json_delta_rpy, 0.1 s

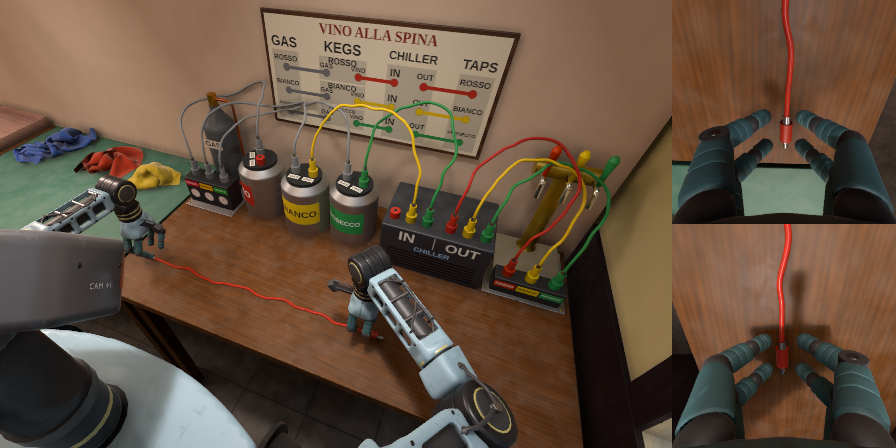R 469 -157 47, 0 0 -100, 100 0 0, 25, tips 18 -20 131, 19 21 131, -19 21 131, -19 -21 131. L 465 505 48, 0 1 -100, -100 -3 0, 25, tips 19 20 131, 19 -21 131, -19 -21 131, -19 21 131. Base. Camera 48 -255 806, 66 27 -70, 37 -93 -1

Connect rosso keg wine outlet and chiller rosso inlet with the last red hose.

{"right": {"position": {"x": -0.8, "y": -0.3, "z": -1.7}, "rotation": {"roll": 0.0, "pitch": 0.0, "yaw": 0.7}}, "left": {"position": {"x": 0.0, "y": -0.5, "z": -2.0}, "rotation": {"roll": 0.0, "pitch": 0.0, "yaw": -0.8}}}
